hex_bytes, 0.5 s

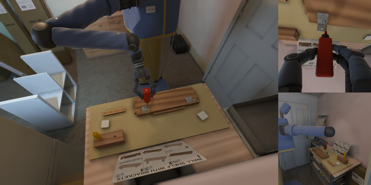R -4 690 451, 19 70 -69, 97 -1 26, 36, tips 0 -29 176, 15 29 177, -15 29 177. Camera 914, -6 82 57, 100 7 0

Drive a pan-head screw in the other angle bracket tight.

698B626F181D80E814DD5800800800800800800800800800
